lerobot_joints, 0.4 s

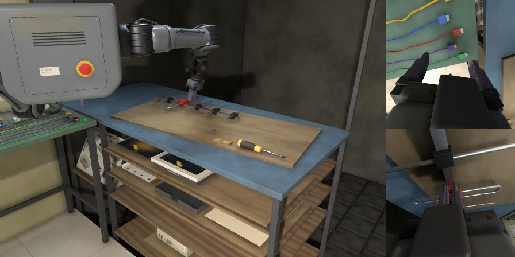R joints 85 71 -105 63 -54 19 -122, 518 -612 72, 30 16 -94, -49 87 0, 7. L joints 35 -13 -23 74 9 -111 18, 568 12 91, 0 0 -100, 0 -100 0, 94. Torso joints 490. Base. Camera -1044 -26 568, 86 -33 -38, -36 -93 0
{"right_j1.pos": 84.5, "right_j2.pos": 71.5, "right_j3.pos": -105.5, "right_j4.pos": 63.0, "right_j5.pos": -53.7, "right_j6.pos": 18.7, "right_j7.pos": -122.1, "right_grip.pos": 8, "left_j1.pos": 35.2, "left_j2.pos": -13.0, "left_j3.pos": -22.7, "left_j4.pos": 73.6, "left_j5.pos": 8.5, "left_j6.pos": -110.9, "left_j7.pos": 17.8, "left_grip.pos": 100, "t1.pos": 490.0, "forward.pos": 0.0, "left.pos": 0.0, "turn_left.pos": 0.0}

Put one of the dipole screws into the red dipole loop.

{"right_j1.pos": 83.5, "right_j2.pos": 70.1, "right_j3.pos": -105.2, "right_j4.pos": 62.0, "right_j5.pos": -52.5, "right_j6.pos": 18.9, "right_j7.pos": -121.4, "right_grip.pos": 0, "left_j1.pos": 35.1, "left_j2.pos": -13.0, "left_j3.pos": -22.7, "left_j4.pos": 73.6, "left_j5.pos": 8.5, "left_j6.pos": -110.9, "left_j7.pos": 17.9, "left_grip.pos": 100, "t1.pos": 490.0, "forward.pos": 0.0, "left.pos": 0.0, "turn_left.pos": 0.0}
